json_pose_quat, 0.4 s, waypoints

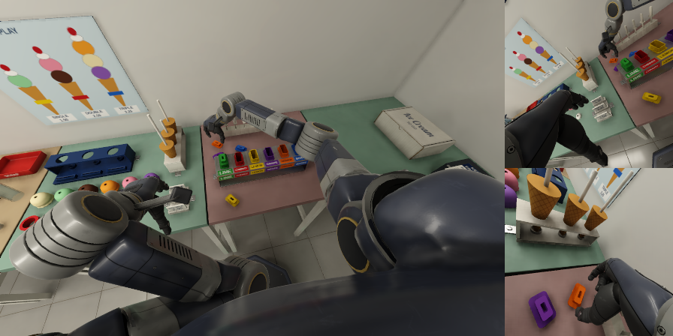R 680 -68 869, 0 -1 -100, 78 62 0, 38, tips 15 10 124, 15 83 125, 7 44 74, -10 40 66, -22 39 59. L 327 118 1025, 0 0 -100, -100 0 0, 96, tips 15 12 123, 21 -106 124, 4 -106 125, -13 -107 122, -28 -104 102. Base. Camera 101 -27 1421, 54 -21 -82, -36 -93 0
{"right": {"position": [0.680, -0.068, 0.869], "rotation": [0.002, 0.434, 0.901, -0.002], "gripper": 0.038, "thumb": [0.015, 0.010, 0.124], "index": [0.015, 0.083, 0.125], "middle": [0.007, 0.044, 0.074], "ring": [-0.010, 0.040, 0.066], "little": [-0.022, 0.039, 0.059]}, "left": {"position": [0.327, 0.118, 1.025], "rotation": [0.000, 0.707, -0.707, -0.001], "gripper": 0.096, "thumb": [0.015, 0.012, 0.123], "index": [0.021, -0.106, 0.124], "middle": [0.004, -0.106, 0.125], "ring": [-0.013, -0.107, 0.122], "little": [-0.028, -0.104, 0.102]}, "base": [0.000, 0.000, 0.000]}

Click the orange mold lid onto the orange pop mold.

{"right": {"position": [0.678, -0.067, 0.859], "rotation": [0.001, 0.430, 0.903, -0.002], "gripper": 0.031, "thumb": [0.015, 0.015, 0.124], "index": [0.015, 0.078, 0.125], "middle": [0.006, 0.044, 0.073], "little": [-0.021, 0.039, 0.059]}, "left": {"rotation": [0.000, 0.707, -0.707, -0.002]}}
